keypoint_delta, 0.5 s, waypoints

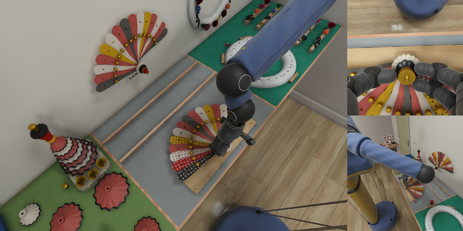R 156 744 299, -1 100 1, -76 0 -65, 26, tips 0 -25 159, 15 24 160, -15 23 160. Base. Camera 1590, -6 86 51, 100 8 0

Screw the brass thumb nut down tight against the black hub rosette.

R497500502461499509541499487t500500500i500500500m500499500
